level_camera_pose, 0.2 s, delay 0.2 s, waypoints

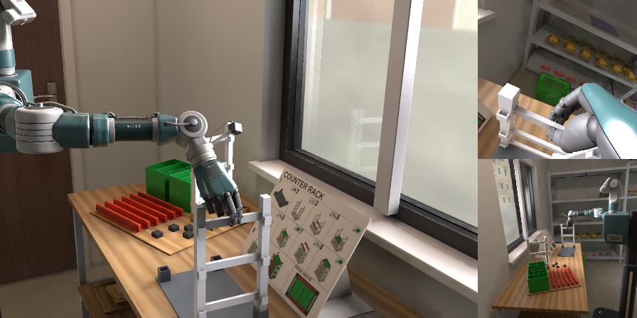R -5 482 1087, 24 97 9, 39 -1 -92, 3, tips 16 37 124, 24 54 126, 7 55 125, -10 43 56, -22 42 51. Base. Camera 776, 1 30 95, 100 -2 0
R499621522524597509539499408003t500500500i500500500m500500500r500500500l500500500 B500500500

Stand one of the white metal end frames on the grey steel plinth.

R499620522524597509540499408005t500499500i500502500m500502500l501499500
